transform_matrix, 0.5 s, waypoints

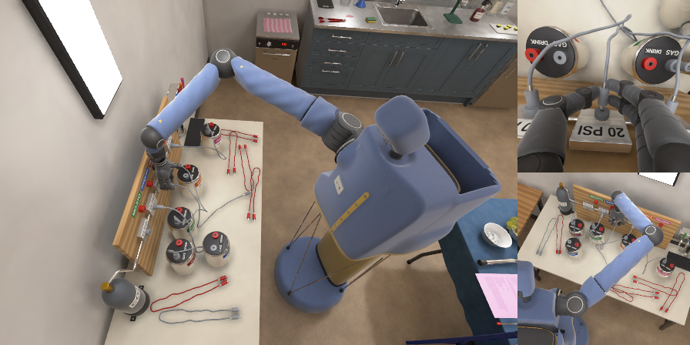R 809 -457 292, -3 1 -100, 29 96 0, 9, tips 0 -17 175, 15 12 178, -15 17 177. Base. Camera 657 349 1460, -21 -53 -82, -95 29 6
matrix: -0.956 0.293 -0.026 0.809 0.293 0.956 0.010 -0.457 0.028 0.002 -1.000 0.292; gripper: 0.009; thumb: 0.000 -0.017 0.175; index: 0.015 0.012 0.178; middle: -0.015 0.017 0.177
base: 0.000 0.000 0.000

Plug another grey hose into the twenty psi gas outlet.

matrix: -0.956 0.292 -0.028 0.816 0.292 0.956 0.010 -0.458 0.029 0.001 -1.000 0.290; gripper: 0.000; thumb: 0.000 0.006 0.164; index: 0.015 -0.006 0.169; middle: -0.015 -0.002 0.170
